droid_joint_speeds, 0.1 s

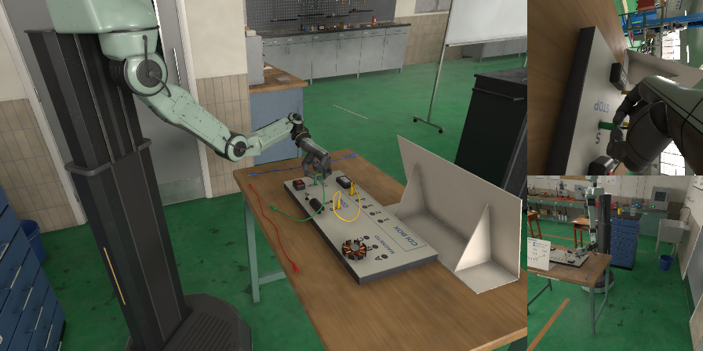R joints -70 37 58 -56 -107 37, 430 443 57, 8 -71 -70, 99 11 1, 0, tips 20 46 129, 25 69 131, 8 53 77, -14 51 69. Torso joints 680. Base. Camera 758 -650 700, -40 78 -48, 90 43 -5

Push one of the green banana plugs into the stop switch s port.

[0.00, 0.00, 0.00, 0.00, 0.00, 0.00, 0.93, -0.001, -0.056, 0.005, -0.006, 0.051, 0.009, 0.000, -0.002, 0.012, 0.005, -0.009, 0.025, 0.000, 0.000, 0.000, 0.00]
